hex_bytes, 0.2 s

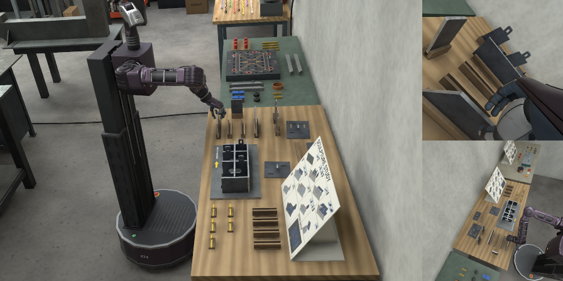R -46 1142 1920, 0 99 -13, 100 -1 -5, 21, tips 13 22 105, 20 56 105, 5 56 106, -8 34 55, -18 33 50. Base. Camera 1246, -4 56 83, 100 7 0

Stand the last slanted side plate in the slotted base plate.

80580482D800800800BC3800800800800800800800800800800800800800800800800800800
